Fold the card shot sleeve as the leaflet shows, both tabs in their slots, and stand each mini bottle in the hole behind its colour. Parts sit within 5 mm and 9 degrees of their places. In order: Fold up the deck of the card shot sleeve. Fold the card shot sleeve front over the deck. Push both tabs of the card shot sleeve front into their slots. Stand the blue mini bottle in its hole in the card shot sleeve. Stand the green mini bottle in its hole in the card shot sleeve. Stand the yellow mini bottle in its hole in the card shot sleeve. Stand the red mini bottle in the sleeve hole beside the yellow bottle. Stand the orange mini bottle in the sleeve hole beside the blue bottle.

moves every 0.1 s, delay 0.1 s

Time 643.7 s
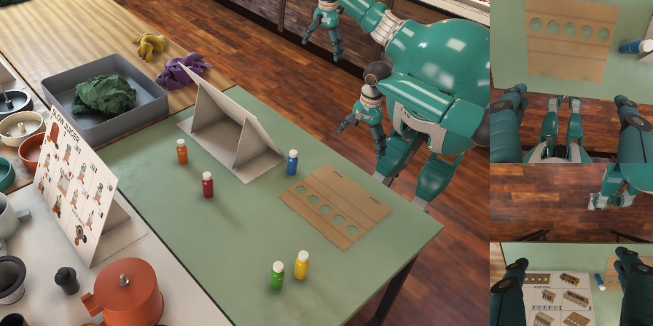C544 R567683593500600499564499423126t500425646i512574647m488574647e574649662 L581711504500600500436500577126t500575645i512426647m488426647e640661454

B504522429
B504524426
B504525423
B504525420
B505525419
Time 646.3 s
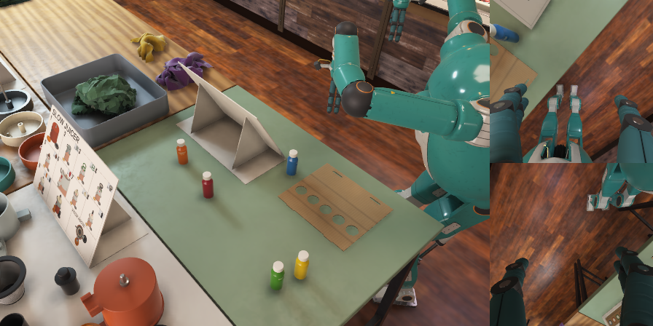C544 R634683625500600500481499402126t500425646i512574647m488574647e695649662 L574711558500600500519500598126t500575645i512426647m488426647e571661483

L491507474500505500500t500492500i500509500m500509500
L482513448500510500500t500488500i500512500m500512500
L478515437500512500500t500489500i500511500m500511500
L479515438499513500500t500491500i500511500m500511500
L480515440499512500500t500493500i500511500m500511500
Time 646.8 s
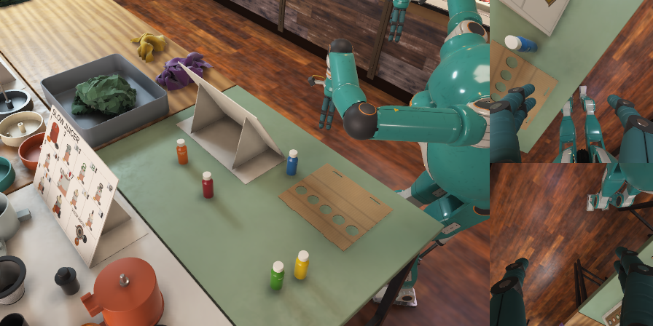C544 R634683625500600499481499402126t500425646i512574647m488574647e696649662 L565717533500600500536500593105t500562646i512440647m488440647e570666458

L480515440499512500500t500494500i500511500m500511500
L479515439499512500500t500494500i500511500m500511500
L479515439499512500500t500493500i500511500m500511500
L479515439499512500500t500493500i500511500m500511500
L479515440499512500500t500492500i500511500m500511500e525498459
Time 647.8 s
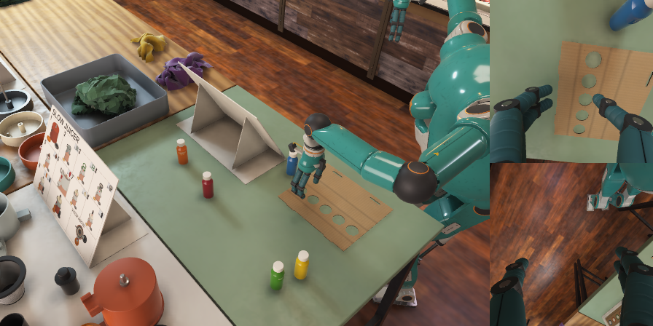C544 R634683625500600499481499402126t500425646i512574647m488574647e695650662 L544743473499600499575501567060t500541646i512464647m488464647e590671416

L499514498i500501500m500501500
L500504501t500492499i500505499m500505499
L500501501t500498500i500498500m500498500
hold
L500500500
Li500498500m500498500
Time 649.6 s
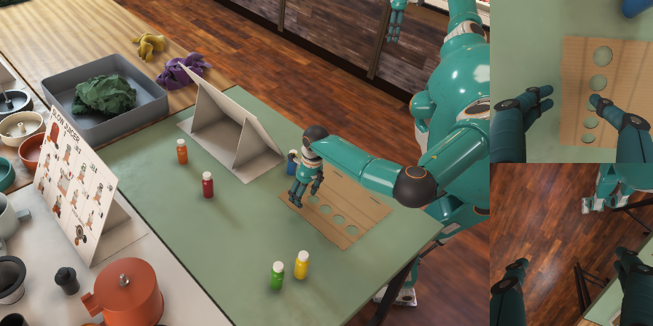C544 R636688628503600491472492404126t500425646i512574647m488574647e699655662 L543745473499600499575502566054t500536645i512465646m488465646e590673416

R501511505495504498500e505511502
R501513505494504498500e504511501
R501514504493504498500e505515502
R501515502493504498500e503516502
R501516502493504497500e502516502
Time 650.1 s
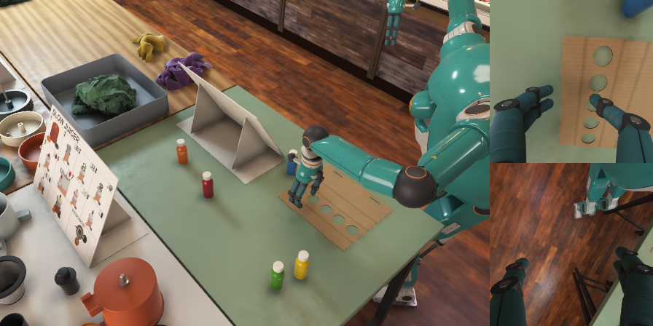C544 R636695630506598480465483408126t500425646i512574647m488574647e702662663 L543745473498600499575502566054t500536645i512465646m488465646e590672416

R500518501492504497500e502519502
R499519500491503497500e500520502
R499520498491502497500e499521502
R498520496490502497500e499522502
R496522494489501497500e496523502
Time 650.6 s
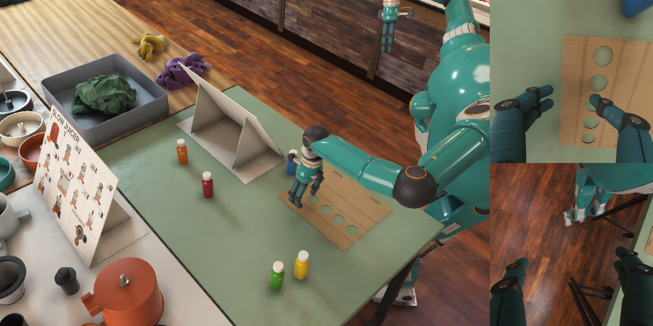C544 R636705630510593464458471414126t500425646i512574647m488574647e701673664 L543745473498600499575502566054t500536645i512465646m488465646e590673416

R494523492489500498500e495524501 Le500501500
R491523489488498500500e494525501
R487522487486496502500e491523500 Le500498500
R483523485484495505500e489523500
R478522483484494509500e487522499
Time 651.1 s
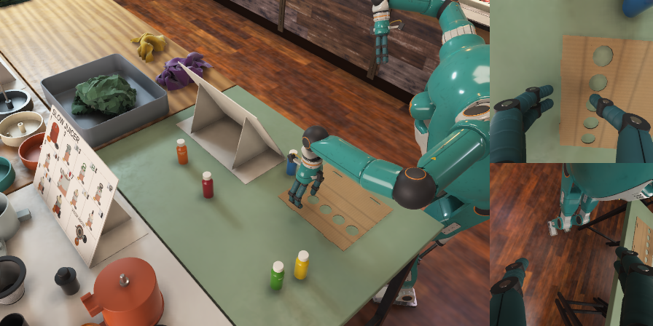C544 R630718623512579440463447423126t500425646i512574647m488574647e697686665 L543744473498600499575502566054t500536645i512465646m488465646e590672416

R475525482483493511500e486522499
R471523482483493515500e486519499
R469525482484494517500e486517499
R468526483486495519500e485517498
R467527484488496520500e484517497
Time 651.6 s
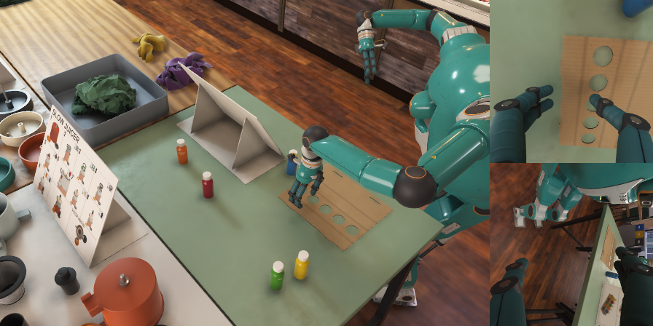C544 R615730613503561421488422439126t500425646i512574647m488574647e688696664 L543745473499600499575502566054t500536645i512465646m488465646e590672416

R467528483490496521500e482518496
R468529481492495521500e478519495
R469527477494493521500e473520494
R470523471495489521500e467521491
R472517465495486521500e462521488
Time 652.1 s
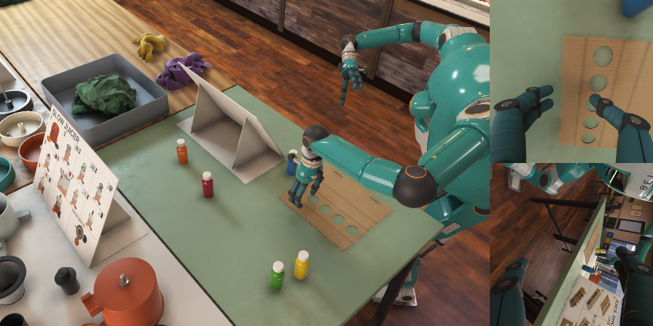C544 R597745602493546412527416454126t500425646i512574647m488574647e673708661 L543745473499600499575502566054t500536645i512465646m488465646e590673416

R475510461496483519500e458518485
R479505459497481518500e456515483
R481500458498480517500e455511482
R484499457498480516500e454507480
R486497457498479516500e455502478
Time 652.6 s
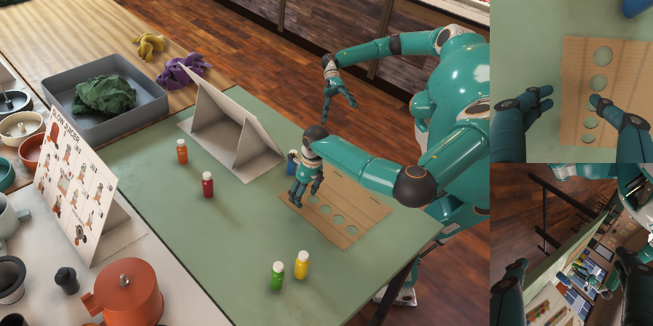C544 R585749580511540409567430477126t500425646i512574647m488574647e648716651 L543745473499600499575502566054t500536645i512465646m488465646e590673416

R489495458499479516500e455498476
R491495459499479515500e457495475
R493495462500479515500e459491475
R495494465501479515500e461488474
R496494467501479514500e464486474
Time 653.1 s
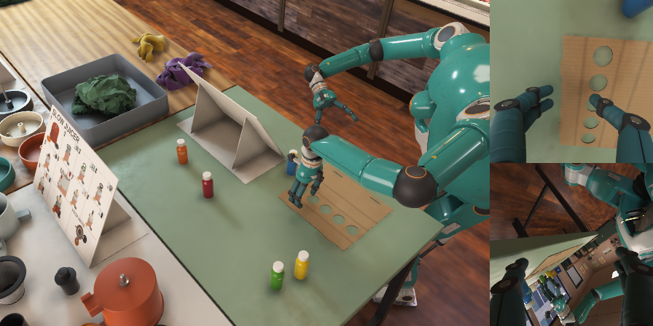C544 R580746556537547419588456515126t500425646i512574647m488574647e624712637 L543745473499600499575502566054t500536645i512465646m488465646e590672416

R496495470501480513500e466484474
R497495473502481512500e470483474
R498494476502482512500e474481475
R499495479502483511500e477481476
R499496482503484510500e480482477
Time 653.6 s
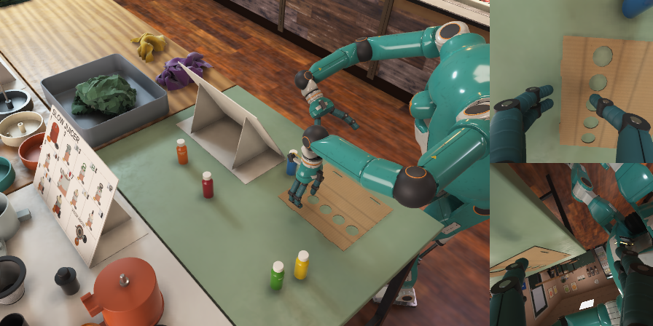C544 R579744543550558436586474543126t500425646i512574647m488574647e608703623 L543745473498600499575502566054t500536645i512465646m488465646e590672416

R499496485503485509500e482482478
R498495487503486508500e485482480
R498496489503488508500e487484481
R499497491503489507500e489485483
R499497492503490506500e491486484
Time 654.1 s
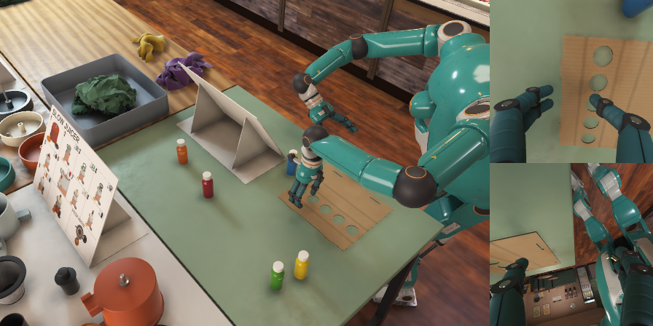C544 R578742535555571455574484566126t500425646i512574647m488574647e600693612 L543745473498600499575502566054t500536645i512465646m488465646e590672416

R498498494502491505500e493488486
R498497495502493504500e494490489
R499498496502495503500e496492492
R500499497501496502500
R499498499501497502500
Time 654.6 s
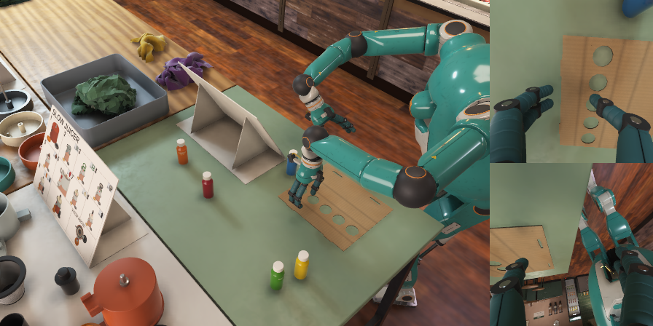C544 R577741533555576465566486574126t500425646i512574647m488574647e597688606 L543745473498600499575502566054t500536645i512465646m488465646e590672416

hold
hold
R499520494500499500500 L499514505500501500500
R499539490 L498527508500502500500
R500536492500499500500 L498528505
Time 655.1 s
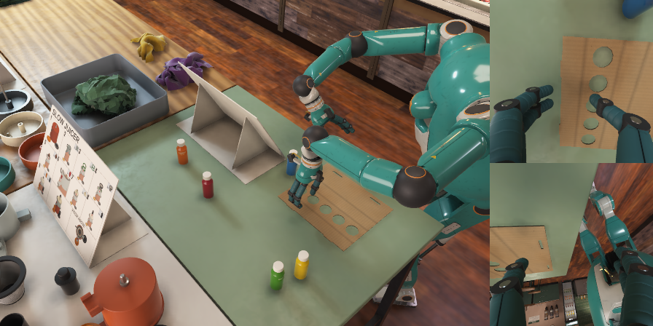C544 R577750531555577467564486575126t500425646i512574647m488574647e597693602 L543751475499600499576502565054t500536645i512465646m488465646e589676418

R500520496 L499521502
R501513498 L501516500
R501511500 L501511500
L500506500
hold
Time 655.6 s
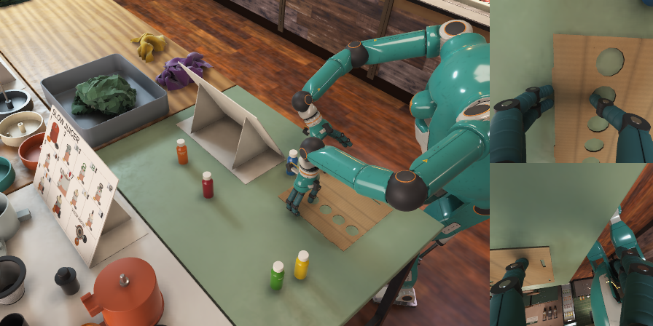C544 R577755530554577466564489576126t500425645i512574647m488574647e597696600 L543757476498600499576502565053t500535645i512465646m488465646e588679419

R500507500502500498500
hold
hold
Lm500504500
Lm500512500
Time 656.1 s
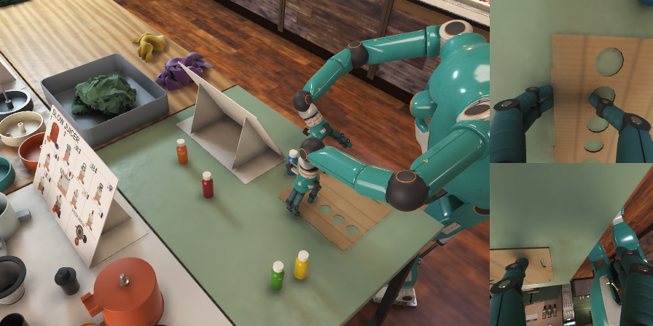C544 R577756530553577464564491576126t500425646i512574647m488574647e598696601 L543758476499600499576501565052t500535645i512465646m488466646e588679418

hold
Lt500494500i500504500m500502500
Rt500499500
Lt500493499i500505499m500501499
L499505499t500493499
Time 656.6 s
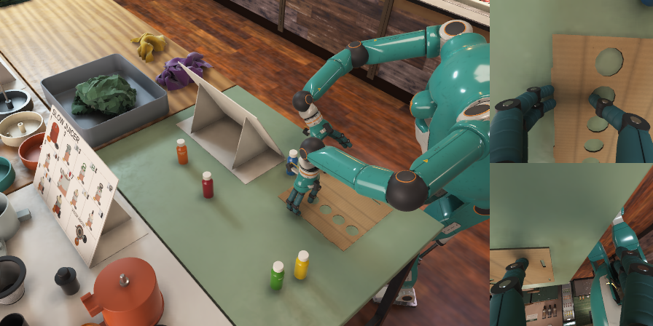C544 R577756530553577464564491576126t500425646i512574647m488574647e598696601 L543758476499600499576502565048t500534645i512467646m488469646e588679419

hold
L499504499t500493500i500505500m500503500
Rt500499499 Lt500492499i500505500m500504499
Lt500492499i500506500m500505499
Lt500491498i500507499m500506499
L499504499
L500503499t500492499i500508499m500506499
Rt500499500 L500501499
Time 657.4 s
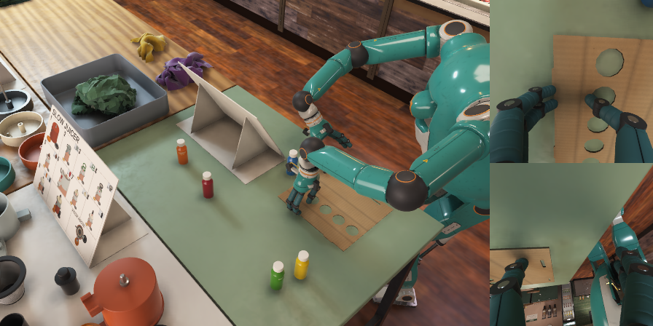C544 R577756530554577465564491576126t500425645i512574647m488574647e598696601 L543757476498600499576502565041t500529644i512469646m488472646e588679419

L501496500497500503500t500490498i500509498m500507498
L502489501494500507500
Rt500498499 L504484503490500511500t500489497i500511498m500509498
L506482505486500515500t500488497
L508480508483501518500t500487496i500512497m500510498
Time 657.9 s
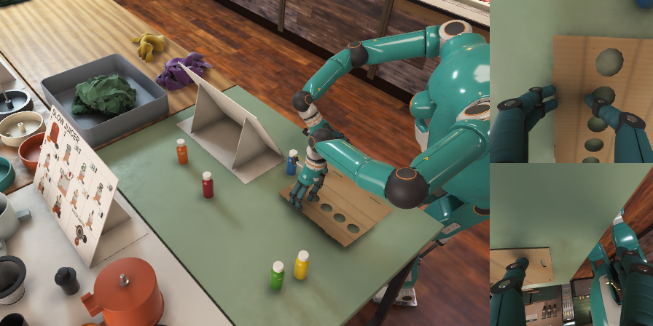C544 R577756530554577465564491576126t500425645i512574647m488574647e597696601 L545750477478596481573529562041t500528645i512469646m488472646e587676420

L510479510482501519500t500486496i500513497
L511480511484500518500t500485496i500514497m500511497
L511482511486500516500e484500525
L511484511488501514500t500484495i500515496m500513497e484497527
L510487511489501512500e484494529
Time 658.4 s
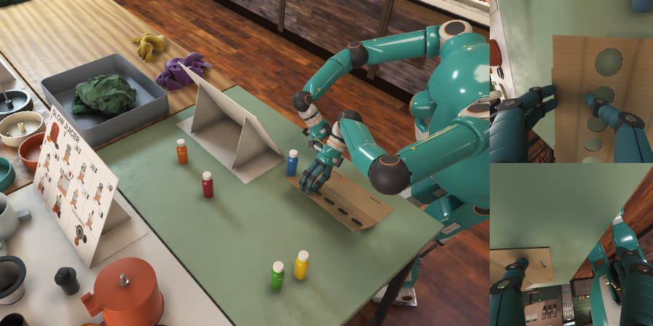C544 R576756530554577465564490576126t500425645i512574647m488574647e597696601 L549740481451577459559563550040t500528645i512469647m488472646e579676432

Rt500497500 L509490510491500510500t500482494i500517496m500514496e485492529
L508491508493500508500e489493526
L504495506496500504500t500481493i500518495m500516495e493495516
Lt500480493i500519495
Rt500499499 Lt500479492m500517495
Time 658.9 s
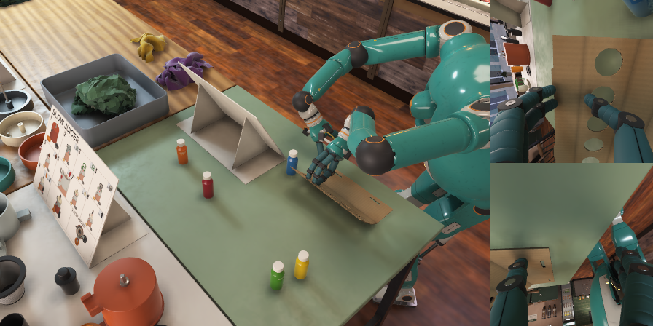C544 R577756530554577465564490576126t500423646i512574647m488574647e597697601 L552736484442565451550576542040t500528645i512469647m488472646e574673442

Rt500500499 L500500501
Lt500478492i500520495m500518495
Rt500500499 Lt500484495i500516496m500513497
Rt500501499 Lt500495499i500507499m500504499e500496503
Lt500503500i500501499m500498500
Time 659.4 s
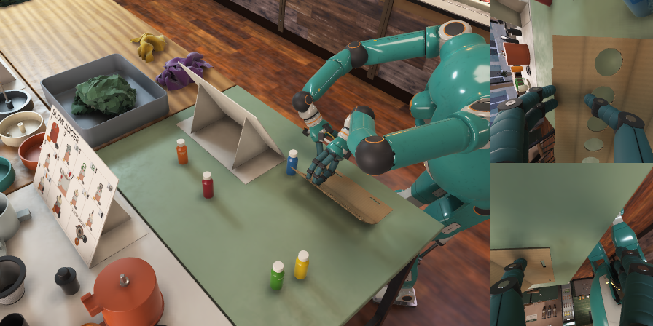C544 R576756530554577465564490576126t500423644i512574647m488574647e597696601 L552736484442565451550576543040t500528645i512469647m488472646e574672442

Lt500505501i500500499m500497501
Rt500502501 Li500499500m500497501
Rt500503502 L498501499501500498500m500498500e500494498
L492504496508500490500t500501500e507485483
Rt500504502 L487507494515500481500e516483466
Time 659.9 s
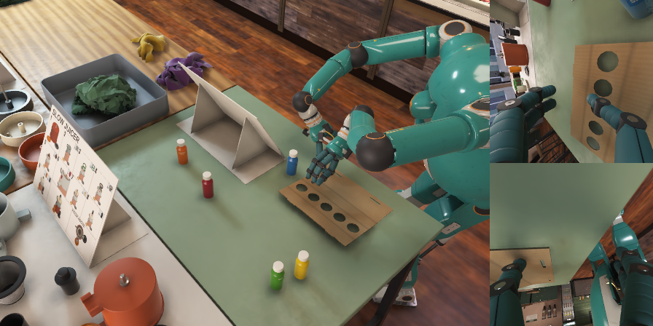C544 R576756530554577465564490576126t500423644i512574647m488574647e597697601 L551737483447572455555570546046t500533646i512469646m488469647e575669439

L484507493519500478500e521488461
Rt500504503 L483507493520500477500e521496464
L482507493520500477500
Rt500504502 L482507493520500478500
Rt500505502 L482507493521500478500
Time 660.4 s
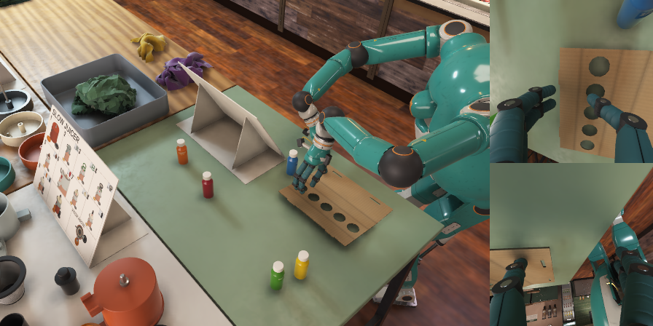C544 R576756530553577465564491576126t500424646i512574647m488574647e597696601 L543741481485598486575520563046t500533646i512469646m488469646e585666423

L482508493521500478500
L482508492520500478500
L484509493518500479500
L490509497512500487500
L497507499
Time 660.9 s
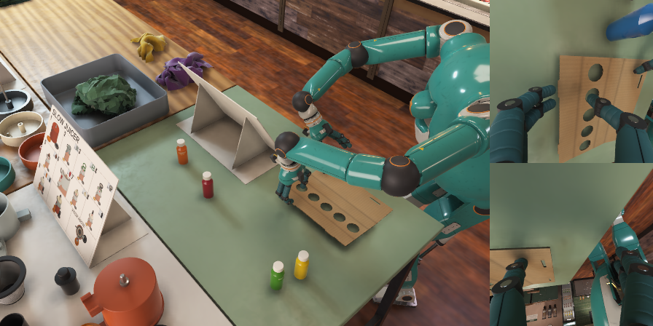C544 R576756530553577465564491576126t500424646i512574647m488574647e598696601 L535746478523595520573470562046t500533646i512469646m488469646e583674425

Rt500505501 L500504499
hold
hold
Rt500506502
L500502500
L500508500
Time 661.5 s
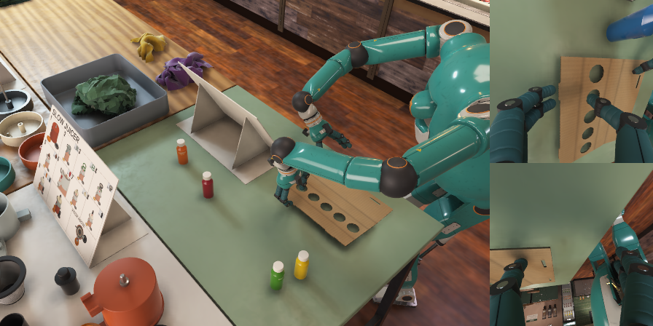C544 R576756530553577465564491576126t500424645i512574647m488574647e597696600 L536747478522596519573471562046t500533646i512469646m488469646e583675425

L500514500
Rt500506503 L501518501
L504518503
L509512507498500501500
Rt500507503 L511504511497500504500
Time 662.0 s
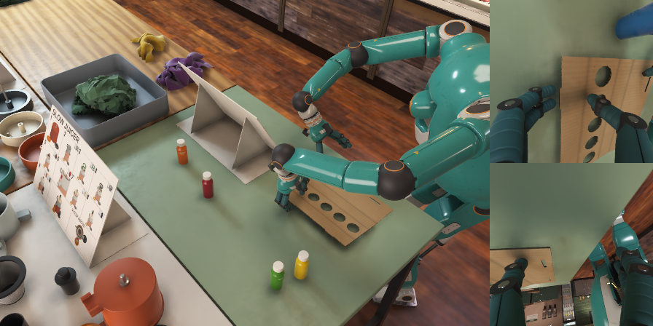C544 R576756530553577465564491576126t500424645i512574647m488574647e597696601 L537754479522596519573471562046t500533646i512469646m488469646e583678425

L509498509495500507500
L506496506492500509500
L505498504488500512500
Rt500506502 L504501504486500515500
Rt500506502 L504503503485500517500
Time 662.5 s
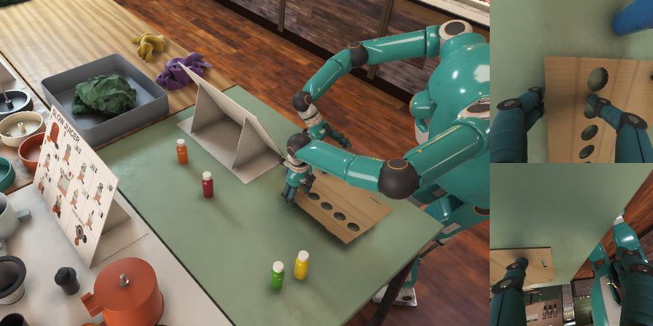C544 R576756530553577465564491576126t500425646i512574647m488574647e597696600 L541753483505600504576494565047t500532645i512467647m488467647e584673424

L505505504485500517500t500500501
L506507505484500517500t500495500i500506499m500505499e490499515
L508508507484500517500t500491499i500510498m500510498
L512506510484500517500t500489497i500513497m500513497
L513504512486500516500t500495499i500510498m500510498
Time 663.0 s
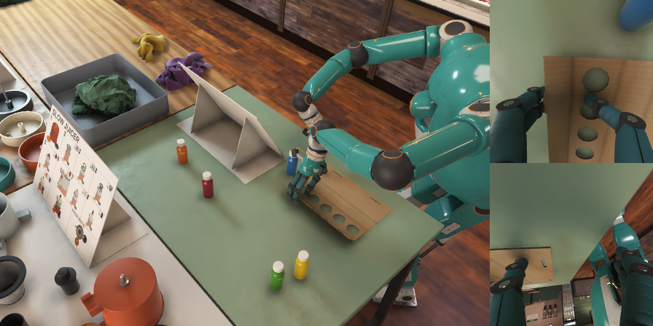C544 R576756530553577464564491576126t500425645i512574647m488574647e597696601 L544754485471593476570538560037t500523643i512468646m488468646e579673431

L510503509491500510500t500502501i500506499m500506499
L506499506497501502500t500507503i500504500m500503500
Rt500504501 L506485506506501492500t500509503i500503500m500502500
Rt500503501 L509470509513500484500t500509503i500502500m500502500
L514462513516500481500t500508502i500503500m500503500
